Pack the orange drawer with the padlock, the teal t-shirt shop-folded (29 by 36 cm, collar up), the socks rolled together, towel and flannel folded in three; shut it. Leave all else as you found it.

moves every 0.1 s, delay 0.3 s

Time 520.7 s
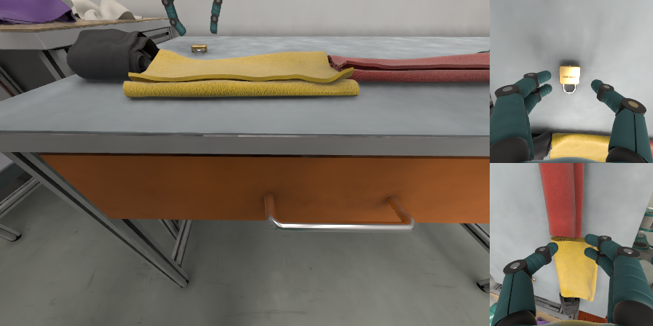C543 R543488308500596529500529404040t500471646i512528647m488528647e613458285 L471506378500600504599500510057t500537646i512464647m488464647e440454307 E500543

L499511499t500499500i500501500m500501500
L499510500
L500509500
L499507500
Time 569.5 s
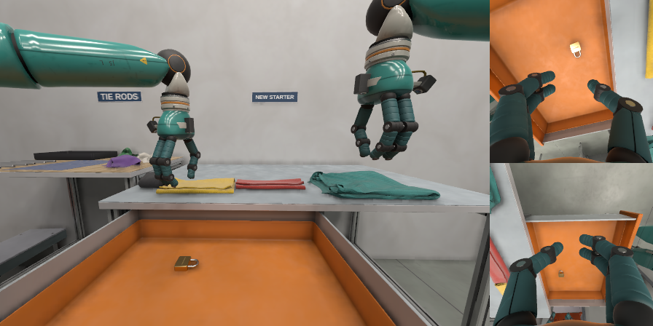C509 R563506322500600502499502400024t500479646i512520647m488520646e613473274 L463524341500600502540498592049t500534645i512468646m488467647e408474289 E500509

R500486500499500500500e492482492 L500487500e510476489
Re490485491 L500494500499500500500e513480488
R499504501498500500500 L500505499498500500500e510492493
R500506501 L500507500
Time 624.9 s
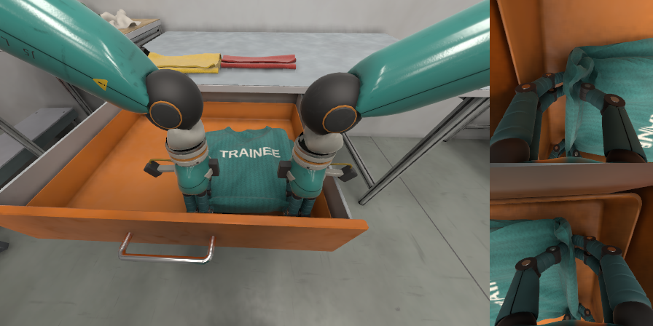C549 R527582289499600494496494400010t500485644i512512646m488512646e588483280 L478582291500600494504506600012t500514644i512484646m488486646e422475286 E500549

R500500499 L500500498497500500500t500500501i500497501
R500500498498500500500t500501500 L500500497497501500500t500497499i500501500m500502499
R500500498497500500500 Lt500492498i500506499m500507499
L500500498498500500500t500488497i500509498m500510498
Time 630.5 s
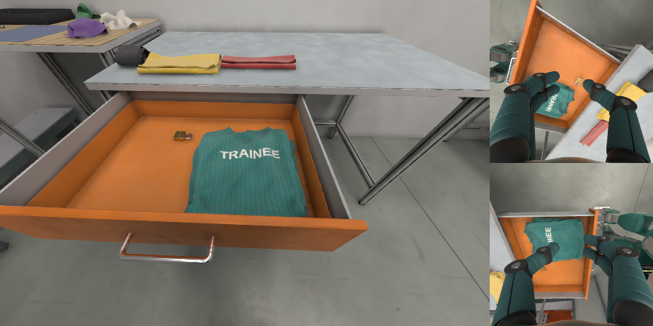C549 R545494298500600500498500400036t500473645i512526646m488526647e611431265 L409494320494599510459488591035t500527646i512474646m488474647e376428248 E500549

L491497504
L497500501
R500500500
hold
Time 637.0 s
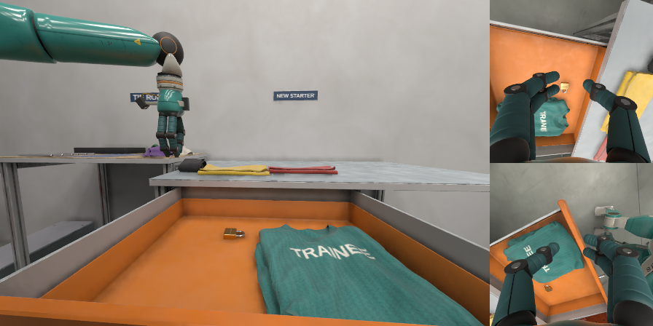C506 R575503271500600499455499411036t500473645i512526646m488526647e629471226 L454504358498599514497486599035t500527646i512474646m488474647e394457309 E526506

B498512486
B496520477
R498500500500500499500 B495527470
B495531466
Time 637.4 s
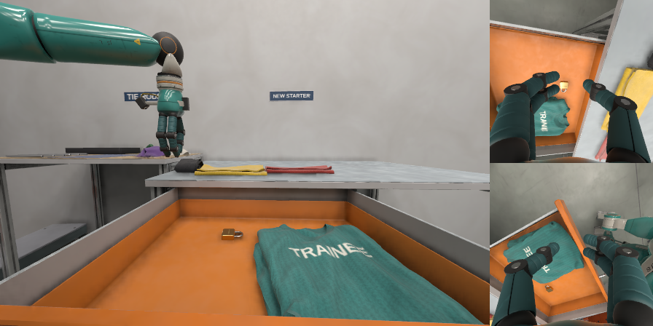C506 R575504271499600500455499411036t500473645i512526646m488526647e629471227 L454503358498599515497485599035t500527646i512474646m488474647e393457308 E526506

B495532464
B495530465
B495527468
B496523473
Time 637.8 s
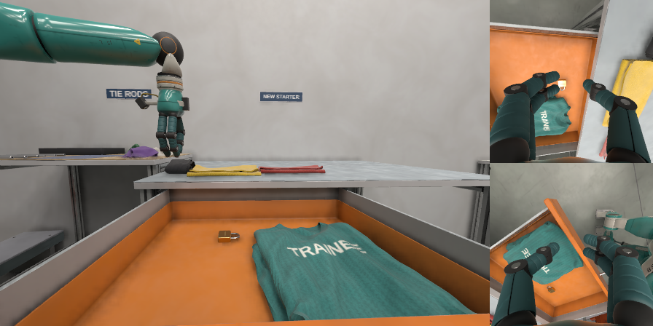C506 R575504271500600500455500411036t500473645i512526646m488526647e628471226 L454504358498599514497485599035t500527646i512474646m488474647e393457310 E526506

R501500500 B497517481
B498509490
hold
hold
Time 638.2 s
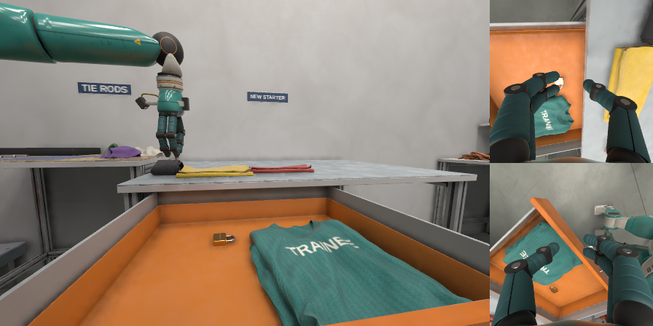C506 R575503271500600500455500411036t500473645i512526646m488526647e630471227 L454504358498599514497486599035t500527646i512474646m488474647e394457308 E526506

hold
hold
hold
hold
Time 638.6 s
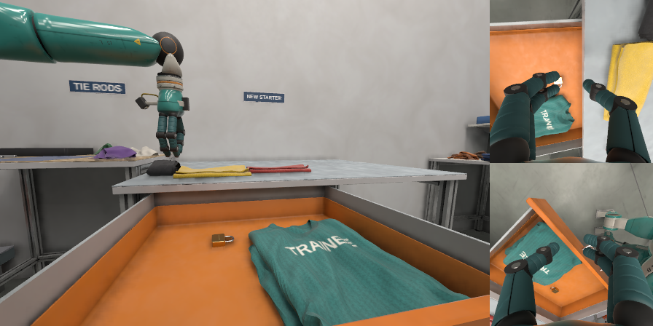C506 R575504271500600500455500411036t500473645i512526646m488526647e629471227 L454503358498599514497486599035t500527646i512474646m488474647e393457308 E526506

hold
E507498
E522493
E535488
E535488
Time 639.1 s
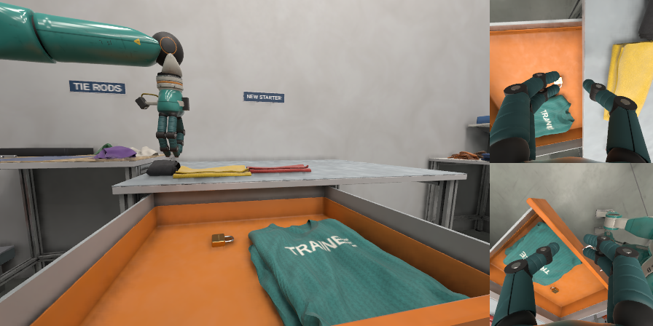C506 R576504271500600500455500411036t500473645i512526646m488526647e629471227 L454504358498599514497486599035t500527646i512474646m488474647e394457308 E526506

hold
hold
hold
hold
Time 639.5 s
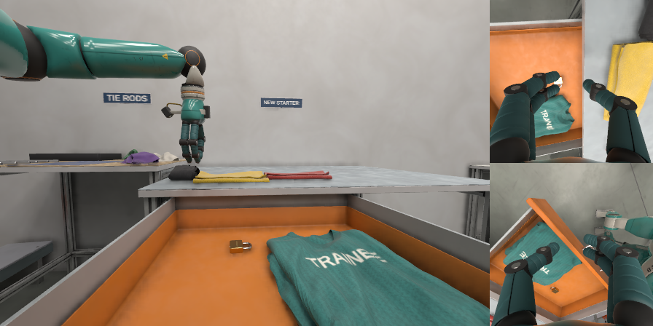C503 R581505260500600499443500418036t500473645i512526646m488526647e629472209 L473505363500599515510486598035t500527646i512474646m488474647e406459322 E534503

hold
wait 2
L498500503t500508500i500492501m500492500
L496499507t500517500i500483501m500484500
L493499512501499500500t500524500i500476500m500476500
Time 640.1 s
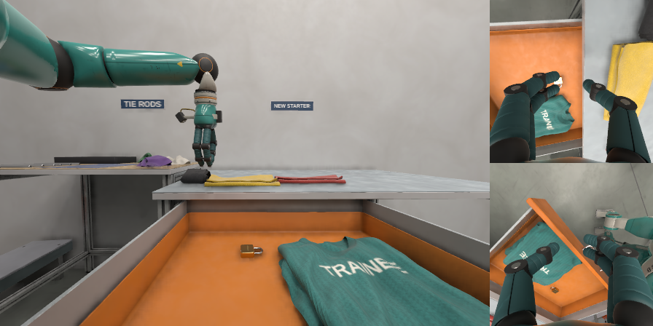C503 R582505259500600499442500418036t500473645i512526646m488526647e629472208 L475505363500599515512486598035t500527646i512474646m488474647e408459324 E534503

L491498516501498500500t500527500i500473500m500473500
L490498519t500525500i500475500m500472500
L490499520501499500500t500518499i500480499
L490499520502498500500t500512499i500488499m500488499
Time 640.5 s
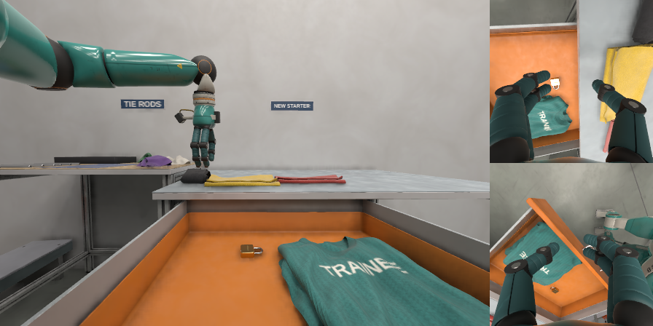C503 R582505259500600500442500418036t500473645i512526646m488526647e629472208 L472504369500599515510485598089t500554646i512448648m488447647e407459324 E534503

L490499520t500507499
L490499520501499500500
L489499520501498500500
L489499520502498500500t500500501
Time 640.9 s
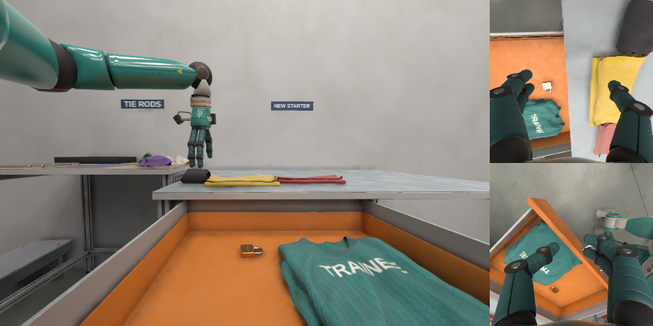C503 R582505259500600500442500418036t500473645i512526646m488526647e629472208 L468504377500599517508483598120t500569646i512432647m488432647e408460324 E534503

L490500520t500499500
L490500520501499500500t500499500
L490500521501498499500
L490500521
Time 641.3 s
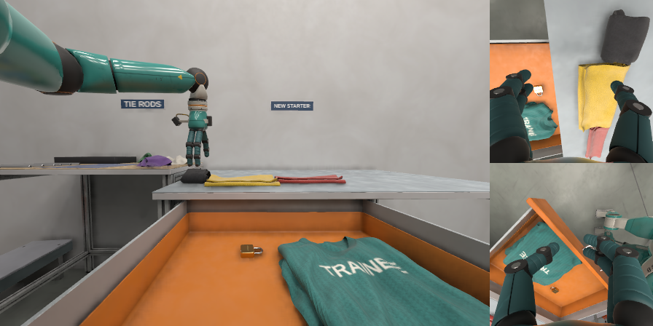C503 R582505259500600500442500418036t500473645i512526646m488526647e629472208 L463504386499598518506482598122t500570646i512432647m488431647e409461325 E534503

L490500521501499500500
L491501521500499500500
L491501521
L490501521499499500500
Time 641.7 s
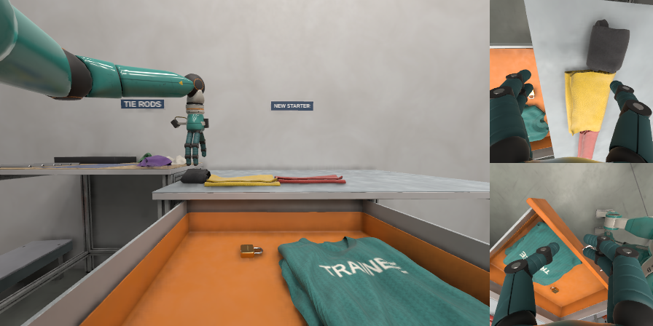C503 R582505259500600500442500418036t500473645i512526646m488526647e629472208 L459504396500598519504481598121t500570645i512432647m488431647e413463328 E534503

L490502521
L491503521499499499500
L491504521
L491503520499499500500
